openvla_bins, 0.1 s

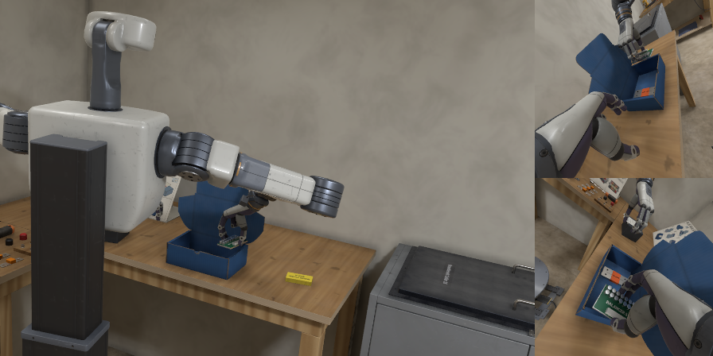R -114 197 1796, -10 96 26, -85 -22 48, 44, tips 15 14 124, 24 74 125, 6 74 125, -10 43 56, -22 42 51. L -412 135 1865, 10 95 30, -97 16 -17, 70, tips 15 -5 125, 24 -89 125, 6 -89 125, -10 -40 66, -21 -39 60. Base. Camera 1630, 10 -96 -26

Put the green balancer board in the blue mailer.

119 127 132 129 120 126 79 128 128 128 128 128 128 127 128 129 128 128 128 128 128 128 128 128 128 128 128 128 185 128 128 128 128 128 128 128 128 128 128 128 128 128 128 128 128 128 128
